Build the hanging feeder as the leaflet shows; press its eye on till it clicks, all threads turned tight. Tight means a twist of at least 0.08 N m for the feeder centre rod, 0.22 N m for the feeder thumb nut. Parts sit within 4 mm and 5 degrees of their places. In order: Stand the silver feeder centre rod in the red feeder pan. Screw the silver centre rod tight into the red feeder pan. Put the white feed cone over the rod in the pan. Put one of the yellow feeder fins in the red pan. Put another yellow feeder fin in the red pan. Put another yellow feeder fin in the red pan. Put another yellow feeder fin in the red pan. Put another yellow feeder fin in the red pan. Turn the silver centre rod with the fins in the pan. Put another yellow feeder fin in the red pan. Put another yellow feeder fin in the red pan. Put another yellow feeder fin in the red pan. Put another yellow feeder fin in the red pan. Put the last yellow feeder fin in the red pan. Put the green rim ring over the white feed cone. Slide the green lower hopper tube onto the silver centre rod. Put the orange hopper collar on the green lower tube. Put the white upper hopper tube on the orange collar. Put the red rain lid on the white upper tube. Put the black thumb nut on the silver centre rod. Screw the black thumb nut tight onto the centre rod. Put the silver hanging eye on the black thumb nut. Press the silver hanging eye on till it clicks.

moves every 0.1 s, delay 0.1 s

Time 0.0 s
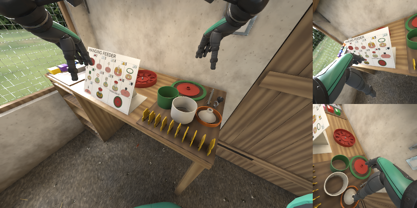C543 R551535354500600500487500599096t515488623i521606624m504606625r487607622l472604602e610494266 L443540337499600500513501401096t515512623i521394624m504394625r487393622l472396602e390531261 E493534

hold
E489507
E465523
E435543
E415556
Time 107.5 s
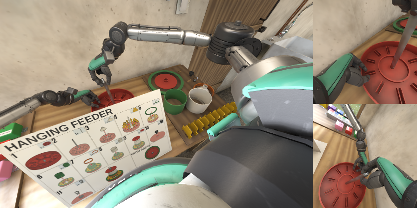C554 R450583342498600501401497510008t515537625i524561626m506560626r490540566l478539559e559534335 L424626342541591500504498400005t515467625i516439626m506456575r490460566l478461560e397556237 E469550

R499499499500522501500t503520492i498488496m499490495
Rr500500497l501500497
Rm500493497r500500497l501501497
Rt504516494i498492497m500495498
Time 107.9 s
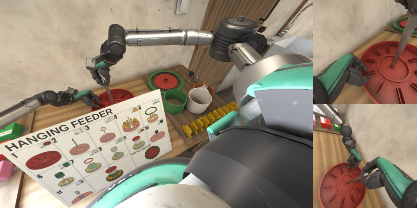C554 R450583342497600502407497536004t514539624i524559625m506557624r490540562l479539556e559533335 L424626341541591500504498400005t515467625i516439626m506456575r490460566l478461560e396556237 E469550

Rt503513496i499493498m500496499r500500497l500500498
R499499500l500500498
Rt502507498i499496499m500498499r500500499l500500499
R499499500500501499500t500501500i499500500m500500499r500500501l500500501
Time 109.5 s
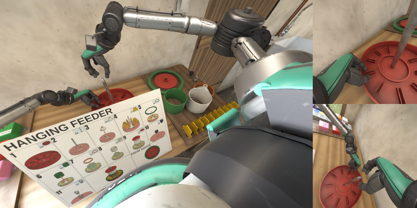C554 R450571342497600501402497519032t515523624i524570625m506570625r491540565l478539559e559529335 L424626341541591500504498400005t515467625i516439626m506456575r490460566l478461560e396555237 E469550

hold
Rt501499500i500502501m500499500
Rt500492501i498511502m500492496
Rt500479501i496523501m499481479
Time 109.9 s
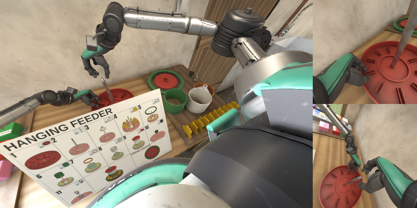C554 R450571341497600501402497518034t515521625i524574627m506568624r490540566l478539560e559530335 L424626341541591500504498400005t515467625i516439626m506456575r490460566l478461560e396555237 E469550

R500500500t500471499i496528499m500475460
Rt500473497i494524496m500484459
Ri495513496m501495476
Ri496505498m501498491
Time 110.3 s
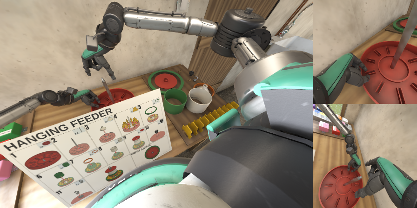C554 R449571342497600501402497518069t515490623i517604624m506544579r490540566l478539560e559530335 L424626341541591500504498400005t515467625i516439626m506456575r490460566l478461560e396555237 E469550

Rm500499495
Rm500500496
hold
hold
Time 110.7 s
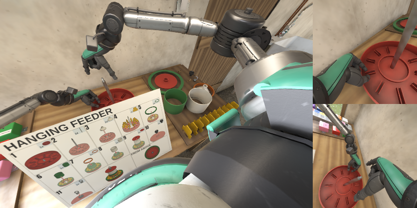C554 R449571342497600501402497518072t515488623i515605624m506544574r490540566l478539560e559530335 L424626341541591500504498400005t515467625i516439626m506456575r490460566l478461560e396555237 E469550

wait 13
R514495503498507500500t500508502i500491502 L500489500
R529491507495513500500t500514502i500486502 L500479500
R542493511493516501500t500516501i500484501 L501473499500501501500e494484498
R549498512493517502500t500511500i500488500 L501472498501502501500e494484497
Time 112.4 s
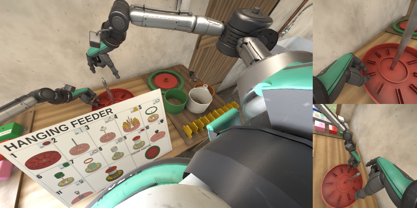C554 R458569343496600496405497531056t515498625i515594626m506544574r490540566l478539560e570529333 L424620341541591500504498400005t515467625i516439626m506456575r490460566l478461560e395551236 E469550

R552501513494517503500t500509500i500489500 L495466496503508504500e493486492
R552503513494516503500t500511500i500488500 L488459492506514507500e491486488
R551505513494516502500t500512500 L481456487508517507500
R550506513494516503500 L476457483509518507500
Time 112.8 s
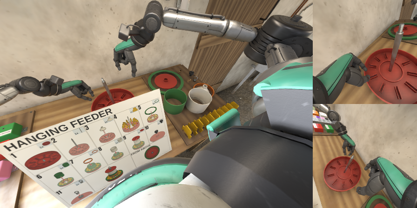C554 R480570349489599489416497554035t515511625i515579626m506544574r490540566l478539560e591531324 L420604339534594501490505401005t515467625i516439626m506456575r490460566l478461560e391545231 E469550

R551507513494515503500t501500500i500496500 L472459481510519507500
R551509514495515503500t501506499i501489498m500500498r500501498l501500498 L472460480511519507500
R550511515495515504500t500502500i500499500m500499500r500501500l501500500 L473460479511519506500
R550513514495514504500t500508499i500495499m500500499r500500499l500500499 L473460478512520505500e495492485
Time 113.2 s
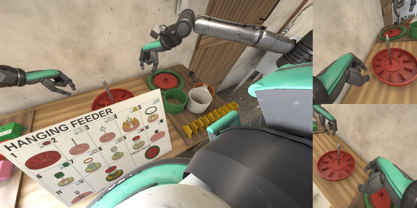C554 R502574355480597484431498573023t516518624i516570625m506544573r490540565l479539559e608533310 L408587331524597508462517409005t515467625i516439626m506456575r490460566l478461560e387543222 E469550

R550514515496514504500t499499500i499505501m500500501r500500501l500500501 L471462477512520504500e496492487
R549516515497514504500 L469467475512519503500e497495489
R548518515497513504500e517502470 L467480476510516501500
R547519515497512504500i500502500e513503473 L468493479508512500500
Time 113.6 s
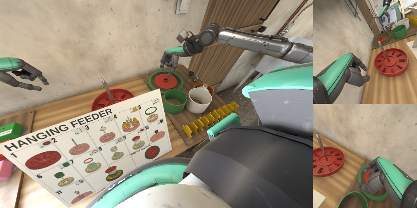C554 R523581362470594484449498586024t515519624i515574626m506543574r490540566l479539560e617533295 L395571321522596518437528428005t515467625i516439626m506456575r490460566l478461560e386541216 E469550

R547520515498510503500 L475505485504507500500
R547520514498509503500 L485509492502504500500
R548520512498509503500 L494508497501502500500
R549519511499509503500
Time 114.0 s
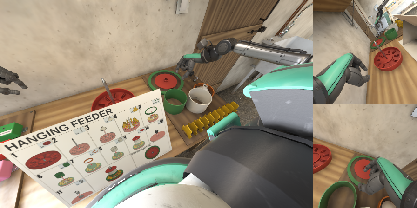C554 R543589368462591485462499593026t515518624i515575625m506543574r490540566l479539560e622534285 L386573316524595522430533437005t515467625i516439626m506456575r490460566l478461560e386543216 E469550

R549518510499508502500e505505483
R549518510499507502500
R549518509499507503500
R548518509499507503500
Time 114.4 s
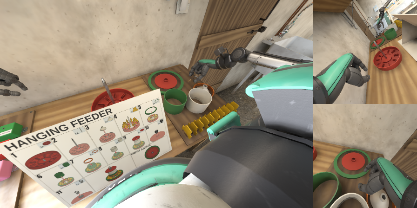C554 R564597373456589489473499596026t515518624i515575625m506543574r490540566l479539560e623536279 L386573316524594522430533437005t515467625i516439626m506456575r490460566l478461560e386543216 E469550

R544518507499507502500
R539517506499507502500
R529514504500507502500
R517511502500506502500
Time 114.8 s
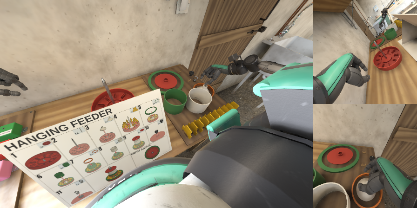C554 R582605376451587492484500599026t515518624i515575625m506543574r490540566l479539560e623539277 L386573316524595522430533437005t515467625i516439626m506456575r490460566l478461560e386543216 E469550

R508506501
hold
R500500500
hold
